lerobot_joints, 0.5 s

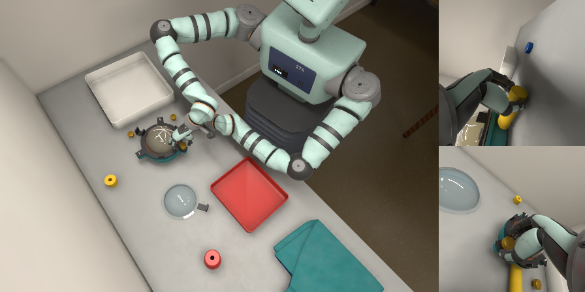R joints 99 54 -93 113 89 -103 150, 528 -150 85, 0 2 -100, 85 -52 -1, 33, tips 13 17 104, 18 62 105, 3 62 105. L joints 72 16 -77 95 43 -34 12, 406 -215 21, 36 -38 -85, 17 92 -34, 25, tips 15 -19 104, 20 -56 105, 6 -57 105. Torso joints 195. Base. Camera 810 274 979, -36 -32 -88, -67 74 1
{"right_j1.pos": 99.1, "right_j2.pos": 53.8, "right_j3.pos": -92.8, "right_j4.pos": 112.9, "right_j5.pos": 88.9, "right_j6.pos": -102.8, "right_j7.pos": 150.2, "right_grip.pos": 41, "right_thumb_x.pos": 12.5, "right_thumb_y.pos": 16.5, "right_thumb_z.pos": 104.3, "right_index_x.pos": 17.7, "right_index_y.pos": 61.7, "right_index_z.pos": 105.2, "right_middle_x.pos": 3.2, "right_middle_y.pos": 62.4, "right_middle_z.pos": 104.9, "left_j1.pos": 72.0, "left_j2.pos": 15.9, "left_j3.pos": -76.8, "left_j4.pos": 94.7, "left_j5.pos": 43.3, "left_j6.pos": -33.7, "left_j7.pos": 12.2, "left_grip.pos": 31, "left_thumb_x.pos": 14.6, "left_thumb_y.pos": -18.8, "left_thumb_z.pos": 104.3, "left_index_x.pos": 19.6, "left_index_y.pos": -56.3, "left_index_z.pos": 105.3, "left_middle_x.pos": 6.4, "left_middle_y.pos": -57.1, "left_middle_z.pos": 105.1, "t1.pos": 195.4, "forward.pos": 0.0, "left.pos": 0.0, "turn_left.pos": 0.0}

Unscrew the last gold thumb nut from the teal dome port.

{"right_j1.pos": 103.9, "right_j2.pos": 50.0, "right_j3.pos": -97.6, "right_j4.pos": 109.5, "right_j5.pos": 97.0, "right_j6.pos": -107.1, "right_j7.pos": 161.4, "right_grip.pos": 40, "right_thumb_x.pos": 12.3, "right_thumb_y.pos": 18.1, "right_thumb_z.pos": 104.3, "right_index_x.pos": 17.7, "right_index_y.pos": 60.3, "right_index_z.pos": 105.1, "right_middle_x.pos": 3.2, "right_middle_y.pos": 61.0, "right_middle_z.pos": 104.8, "left_j1.pos": 71.9, "left_j2.pos": 15.9, "left_j3.pos": -76.7, "left_j4.pos": 94.8, "left_j5.pos": 43.2, "left_j6.pos": -33.6, "left_j7.pos": 12.2, "left_grip.pos": 13, "left_thumb_x.pos": 22.9, "left_thumb_y.pos": -71.7, "left_thumb_z.pos": 66.3, "left_index_x.pos": 15.2, "left_index_y.pos": -21.3, "left_index_z.pos": 84.3, "left_middle_x.pos": 4.0, "left_middle_y.pos": -34.3, "left_middle_z.pos": 93.3, "t1.pos": 195.4, "forward.pos": 0.0, "left.pos": 0.0, "turn_left.pos": 0.0}
